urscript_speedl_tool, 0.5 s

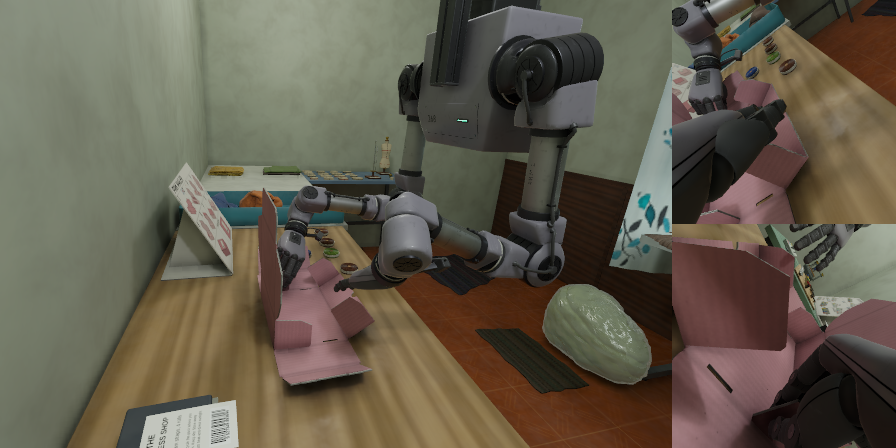R -115 447 855, -36 88 -30, 27 -20 -94, 0, tips 14 39 124, 21 50 125, 5 53 125, -12 43 56, -28 40 51. L 104 390 615, 3 100 0, 34 -1 -94, 29, tips 55 -104 74, 30 -143 97, 5 -153 102, -20 -145 97, -44 -122 85. Base. Camera 1256, 2 31 95, 100 -6 0

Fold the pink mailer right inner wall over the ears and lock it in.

speedl(in_tool([0.000, 0.000, 0.000, 0.00, 0.00, 0.00]), a=5) # right
rq_move(255) # right
set_thumb([0.000, 0.000, 0.000]) # right
set_index([0.000, 0.000, 0.000]) # right
set_middle([0.000, 0.000, 0.000]) # right
set_ring([0.000, 0.000, 0.000]) # right
set_little([0.000, 0.000, 0.000]) # right
speedl(in_tool([-0.063, -0.066, -0.010, 0.37, 0.49, -0.10]), a=5) # left
rq_move(176) # left
set_thumb([0.000, 0.000, 0.000]) # left
set_index([0.000, 0.000, 0.000]) # left
set_middle([0.000, 0.000, 0.000]) # left
set_ring([0.000, 0.000, 0.000]) # left
set_little([0.000, 0.000, 0.000]) # left
set_base([0.000, 0.000, 0.000])
